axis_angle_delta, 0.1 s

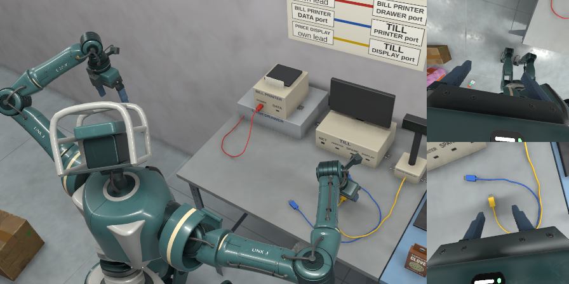R 494 -428 82, 44 -3 -90, -7 -100 0, 60. L 281 308 344, 0 0 -100, 0 -100 0, 110. Base. Camera -314 -771 1197, 49 53 -70, 61 -77 -16

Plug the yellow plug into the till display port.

right position: 0.5 0.4 -0.8; rotation: -0.41 0.58 -0.71 0.7; gripper: 2.7
base: 0.0 0.0 0.0
